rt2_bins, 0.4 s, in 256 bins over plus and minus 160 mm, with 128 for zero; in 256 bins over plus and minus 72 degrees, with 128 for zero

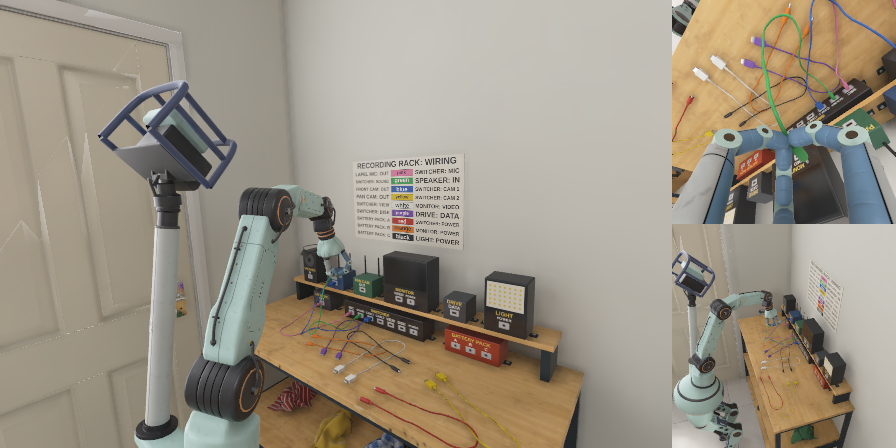R 500 179 267, 22 -7 -97, 94 28 19, 2, tips 0 -3 133, 11 7 133, -9 5 132. Base. Camera -331 -606 628, 72 68 -15, 68 -73 -5

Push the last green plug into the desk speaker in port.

0 118 210 149 128 127 149 255 128 128 128 128 128 128 128 128 128 128 128 128
